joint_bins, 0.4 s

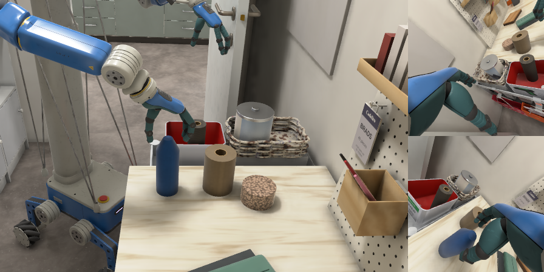R joints 24 45 -36 77 75 -45 -38, 575 -256 911, 0 1 -100, 68 73 0, 73, tips 15 3 124, 21 91 125, 4 90 126. L joints -4 20 -23 127 0 -82 29, 442 157 1004, 0 0 -100, -100 0 0, 96, tips 15 12 123, 21 -106 124, 4 -106 125. Torso joints 821. Base. Camera 1050 -935 1420, -41 75 -52, 86 51 6

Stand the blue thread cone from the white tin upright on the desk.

128 114 127 102 135 137 105 172 129 132 128 128 125 128 128 125 128 128 128 128 128 128 128 128 255 128 128 128 128 128 128 128 128 128 128 128 128 128
